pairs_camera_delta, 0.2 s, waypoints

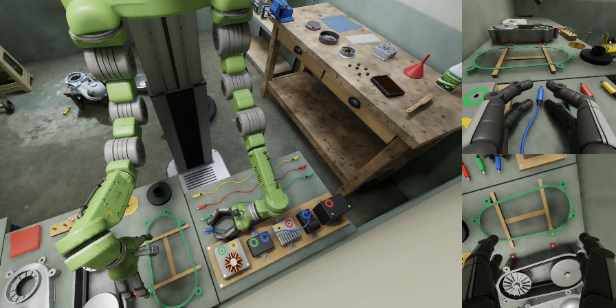R -255 316 586, 5 60 80, 17 79 -59, 126, tips 18 -74 147, 18 74 147, -18 74 147, -18 -74 147. L -66 280 777, -89 42 18, -27 -80 53, 20, tips 18 18 147, 18 -18 146, -18 -17 147, -18 17 146. Base. Camera 830, 3 -56 -83

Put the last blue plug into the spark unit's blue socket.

R: position x=+0 y=+0 z=+0 rotation rx=-0.2 ry=-0.6 rz=-0.7 | L: position x=+0 y=+0 z=+0 rotation rx=-0.1 ry=+0.1 rz=-0.3 grip=-9 thumb thumb_x=+0 thumb_y=-5 thumb_z=+0 index index_x=+0 index_y=+4 index_z=+0 middle middle_x=+0 middle_y=+5 middle_z=+0 ring ring_x=+0 ring_y=-4 ring_z=+0 | base forward=+0 left=+0 turn_left=+0.0
